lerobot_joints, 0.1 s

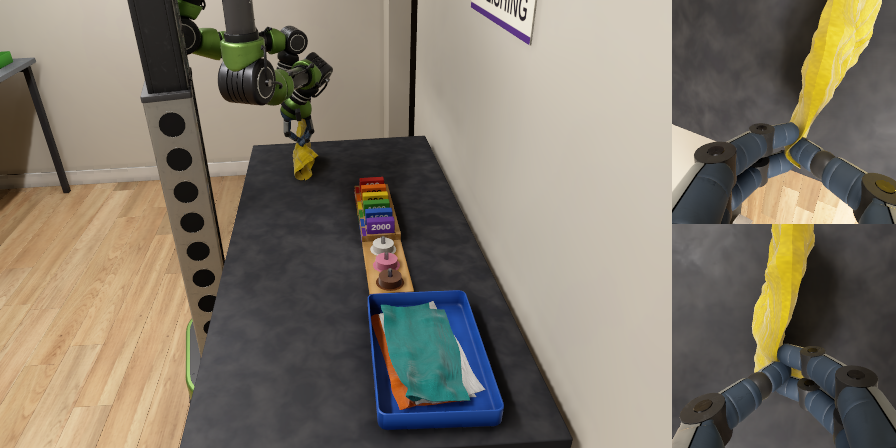R joints -53 -9 94 35 -96 49, 226 94 118, 10 26 -96, 99 -3 10, 0, tips 0 -3 144, 12 4 148, -12 -1 144. L joints 13 -32 118 -4 -105 -22, 264 246 145, 35 -10 -93, -93 10 -36, 0, tips 0 13 142, 12 2 144, -12 1 143. Torso joints 837. Base. Camera 2 -1469 737, 17 85 -50, 97 -23 -5
{"right_j1.pos": -52.8, "right_j2.pos": -8.6, "right_j3.pos": 94.3, "right_j4.pos": 35.5, "right_j5.pos": -96.1, "right_j6.pos": 49.0, "right_grip.pos": 0, "right_thumb_x.pos": 0.0, "right_thumb_y.pos": -3.4, "right_thumb_z.pos": 144.2, "right_index_x.pos": 11.5, "right_index_y.pos": 3.8, "right_index_z.pos": 147.6, "right_middle_x.pos": -11.5, "right_middle_y.pos": -1.2, "right_middle_z.pos": 144.4, "left_j1.pos": 13.4, "left_j2.pos": -31.5, "left_j3.pos": 117.7, "left_j4.pos": -3.8, "left_j5.pos": -104.7, "left_j6.pos": -21.9, "left_grip.pos": 0, "left_thumb_x.pos": 0.0, "left_thumb_y.pos": 12.6, "left_thumb_z.pos": 142.5, "left_index_x.pos": 11.5, "left_index_y.pos": 2.3, "left_index_z.pos": 144.3, "left_middle_x.pos": -11.5, "left_middle_y.pos": 1.2, "left_middle_z.pos": 142.9, "t1.pos": 837.1, "forward.pos": 0.0, "left.pos": 0.0, "turn_left.pos": 0.0}

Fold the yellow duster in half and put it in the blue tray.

{"right_j1.pos": -55.5, "right_j2.pos": -11.1, "right_j3.pos": 100.3, "right_j4.pos": 30.4, "right_j5.pos": -95.1, "right_j6.pos": 53.0, "right_grip.pos": 0, "right_thumb_x.pos": 0.0, "right_thumb_y.pos": 22.6, "right_thumb_z.pos": 127.2, "right_index_x.pos": 11.5, "right_index_y.pos": -22.1, "right_index_z.pos": 132.2, "right_middle_x.pos": -11.5, "right_middle_y.pos": -18.2, "right_middle_z.pos": 134.4, "left_j1.pos": 13.5, "left_j2.pos": -32.5, "left_j3.pos": 119.5, "left_j4.pos": -2.3, "left_j5.pos": -104.7, "left_j6.pos": -22.1, "left_grip.pos": 0, "left_thumb_x.pos": 0.0, "left_thumb_y.pos": -8.1, "left_thumb_z.pos": 131.1, "left_index_x.pos": 11.5, "left_index_y.pos": 19.7, "left_index_z.pos": 133.5, "left_middle_x.pos": -11.5, "left_middle_y.pos": 14.3, "left_middle_z.pos": 135.7, "t1.pos": 837.1, "forward.pos": 0.0, "left.pos": 0.0, "turn_left.pos": 0.0}
